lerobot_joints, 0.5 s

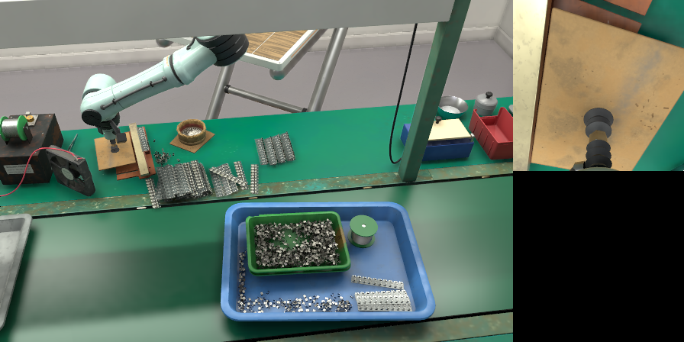R joints -41 89 -64 101 95 64 43, 733 -113 24, 1 -1 -100, 97 -23 1, 0. Camera 1490 759 956, -64 -34 -69, -47 88 0
{"j1.pos": -41.5, "j2.pos": 89.4, "j3.pos": -63.7, "j4.pos": 100.9, "j5.pos": 94.9, "j6.pos": 63.6, "j7.pos": 42.6, "grip.pos": 0}

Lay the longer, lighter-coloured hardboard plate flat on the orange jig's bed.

{"j1.pos": -41.6, "j2.pos": 91.1, "j3.pos": -62.5, "j4.pos": 100.4, "j5.pos": 96.7, "j6.pos": 62.7, "j7.pos": 42.4, "grip.pos": 0}
